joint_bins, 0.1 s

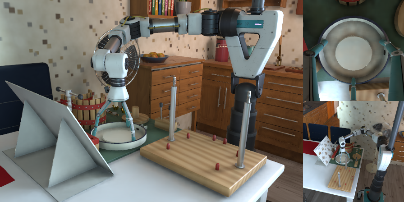R joints 86 58 -106 86 -92 70 68, 536 -328 793, 0 0 -100, -78 63 0, 175, tips 0 -100 197, 87 50 197, -86 50 197. Torso joints 355. Base. Camera 1263 419 1234, -75 -60 -28, -63 78 2

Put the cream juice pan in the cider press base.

128 128 127 128 128 127 128 255 128 124 125 132 130 125 124 130 125 128 128 128 128
